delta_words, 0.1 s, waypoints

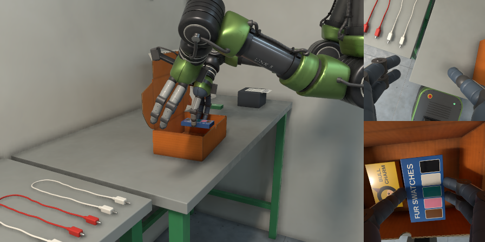R 51 310 1088, -14 99 6, 40 0 92, 51, tips 0 -33 145, 12 35 147, -12 35 147. L -36 192 725, -41 90 14, 27 -3 96, 69, tips 0 44 145, 12 -43 147, -12 -43 147. Base. Camera 387, 0 28 96, 100 1 0

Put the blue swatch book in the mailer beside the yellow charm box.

R down 47 tipaway 0 close 18t500509498i500491499m500495500 L left 1 tipnear 1 cw 1 open 1t500501500i500500500m500500500 B500500500
